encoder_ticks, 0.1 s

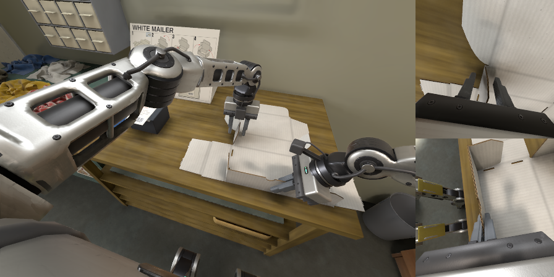R joints 91 52 -116 119 -86 40 -34, 356 -101 37, -1 50 -86, 100 4 1, 3. L joints 88 -2 -117 37 -64 79 38, 550 41 30, -14 -1 -99, 4 -100 0, 40. Torso joints 383. Base. Head 17 48. Camera 115 23 454, 64 19 -74, 29 -96 0
3085,2641,724,3403,1074,2508,1666,3,3046,2021,722,2466,1315,2948,2478,40,383,0,0,2048,2240,2594

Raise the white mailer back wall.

3076,2637,721,3395,1081,2508,1652,1,3047,2022,721,2467,1313,2945,2480,40,382,0,0,2048,2240,2594
